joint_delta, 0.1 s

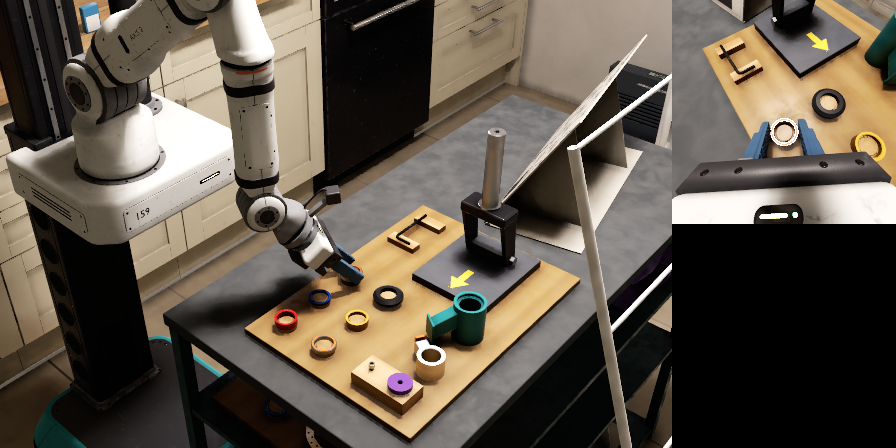R joints -4 45 134 123 41 2, 490 150 40, 34 58 -75, 86 -50 0, 39. Torso joints 568. Base. Camera 1266 -724 969, -55 60 -58, 74 67 -2

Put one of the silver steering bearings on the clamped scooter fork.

R492466502476483541490 B500500500
